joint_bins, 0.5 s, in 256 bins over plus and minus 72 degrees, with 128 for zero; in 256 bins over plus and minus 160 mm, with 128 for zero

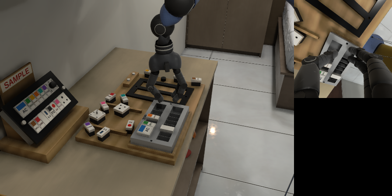R joints 134 19 -128 109 -57 38 -21, 689 -52 112, -9 1 -100, -96 -28 8, 29, tips 0 -26 176, 15 25 178, -15 25 178. Torso joints 465. Base. Camera 587 876 697, 16 -83 -54, -98 -18 -1

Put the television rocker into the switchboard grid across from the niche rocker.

128 150 129 136 113 118 70 50 128 125 129 128 130 129 128 130 129 128 128 128 128
